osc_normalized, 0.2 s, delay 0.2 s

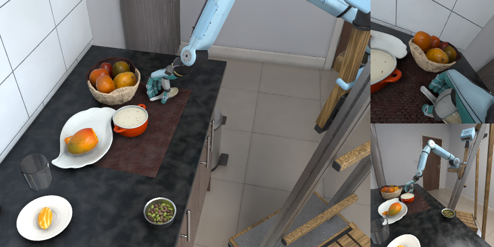R 659 461 27, -5 24 -97, 92 39 5, 39, tips 15 18 125, 21 72 126, 4 72 125, -12 73 122, -27 72 109. Camera -404 992 953, 63 -39 -67, -53 -85 -1

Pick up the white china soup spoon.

[0.000, -0.001, 0.000, 0.000, 0.000, 0.000, 0.51, 0.000, 0.016, 0.000, 0.000, -0.025, 0.000, 0.000, -0.020, 0.000, 0.000, -0.020, 0.000, 0.000, -0.019, 0.000]
